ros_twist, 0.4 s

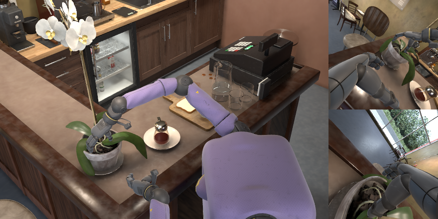R 626 -263 167, 16 -19 -97, 79 61 1, 83, tips 17 -11 104, 26 92 107, 7 92 107. L 435 -91 144, -18 -93 -33, -95 9 29, 83, tips 17 11 104, 26 -92 106, 7 -92 106. Camera 334 962 1237, 1 -81 -59, -100 1 -2

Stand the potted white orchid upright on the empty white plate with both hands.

right_twist: {linear: {x: 0.023, y: 0.037, z: -0.020}, angular: {x: -0.20, y: -0.03, z: 0.17}}
right_gripper: {position: 0.083}
right_thumb: {thumb_x: 0.000, thumb_y: 0.000, thumb_z: 0.000}
right_index: {index_x: 0.000, index_y: 0.000, index_z: 0.000}
right_middle: {middle_x: 0.000, middle_y: 0.000, middle_z: 0.000}
left_twist: {linear: {x: 0.000, y: 0.001, z: 0.000}, angular: {x: 0.00, y: 0.00, z: 0.00}}
left_gripper: {position: 0.083}
left_thumb: {thumb_x: 0.000, thumb_y: 0.000, thumb_z: 0.000}
left_index: {index_x: 0.000, index_y: 0.000, index_z: 0.000}
left_middle: {middle_x: 0.000, middle_y: 0.000, middle_z: 0.000}
